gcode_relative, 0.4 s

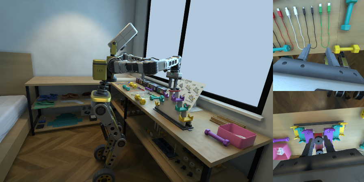R 464 -326 251, 0 0 -100, -33 95 0, 35. L 420 270 211, 0 0 -100, -14 -99 0, 52. Base. Camera -77 -1226 471, 27 93 -25, 96 -26 8

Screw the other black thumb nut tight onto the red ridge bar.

T1 G91 G1 X0.0 Y-0.4 Z-0.2 A0.0 B0.0 C0.2 S0.1
